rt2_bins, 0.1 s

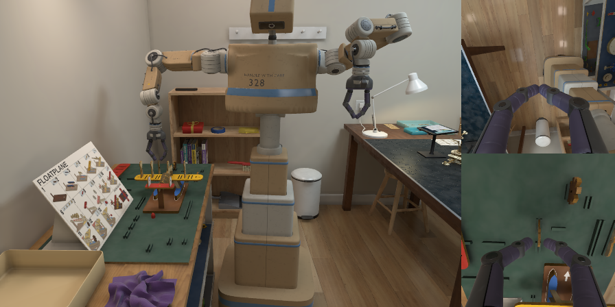R 88 -551 104, 0 0 -100, -9 100 0, 16, tips 0 -16 146, 0 16 147. L 347 320 393, 0 0 -100, 0 -100 0, 0, tips 0 9 145, 0 -5 146. Base. Camera 1678 14 667, -94 -12 -31, -12 99 -1

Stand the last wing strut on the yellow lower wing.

0 128 128 122 128 128 128 220 128 128 128 128 128 128 128 128 128 128 128 128 255 128 128 128 128 128 128 128 128 128
